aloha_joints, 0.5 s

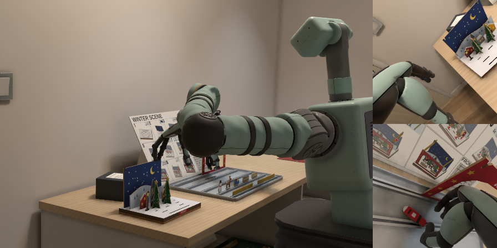R joints 68 42 -28 36 61 -83 55, 677 -432 40, -19 6 -98, 83 -52 -19, 14, tips 14 21 90, 14 58 91, 5 37 62. L joints 53 87 -25 138 100 -100 96, 431 263 223, 0 0 -100, -100 0 0, 81, tips 13 10 103, 18 -89 104, 3 -90 105. Torso joints 215. Base. Camera -348 1459 508, 52 -84 -13, -85 -53 4
[0.920, 1.516, -0.440, 2.403, 1.742, -1.747, 1.670, 1.00, 0.013, 0.010, 0.103, 0.018, -0.089, 0.104, 0.003, -0.090, 0.105, 1.179, 0.727, -0.483, 0.628, 1.065, -1.445, 0.958, 0.17, 0.014, 0.021, 0.090, 0.014, 0.058, 0.091, 0.005, 0.037, 0.062, 0.215, 0.000, 0.000, 0.000]

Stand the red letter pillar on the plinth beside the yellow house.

[0.919, 1.517, -0.440, 2.403, 1.742, -1.747, 1.670, 1.00, 0.013, 0.010, 0.103, 0.018, -0.089, 0.104, 0.003, -0.090, 0.105, 1.139, 0.710, -0.489, 0.619, 1.041, -1.380, 0.948, 0.17, 0.014, 0.020, 0.090, 0.014, 0.058, 0.091, 0.005, 0.037, 0.062, 0.215, 0.000, 0.000, 0.000]
